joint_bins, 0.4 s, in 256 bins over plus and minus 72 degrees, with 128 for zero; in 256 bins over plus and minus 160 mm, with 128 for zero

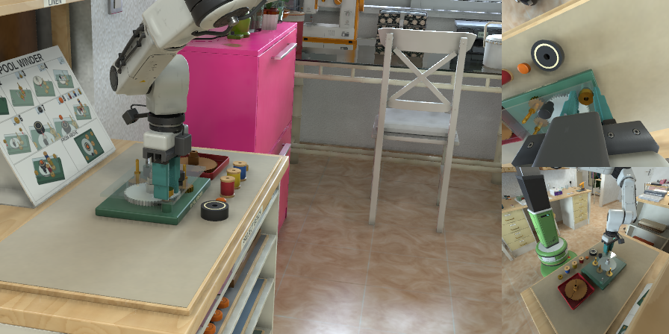R joints -60 85 124 104 -74 -59 139, 695 71 75, 0 0 -100, 16 99 0, 30. Torso joints 513. Base. Camera 281 1294 554, 19 -93 -32, -98 -21 3

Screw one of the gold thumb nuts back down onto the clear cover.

128 128 128 128 128 128 128 109 128 128 128 128
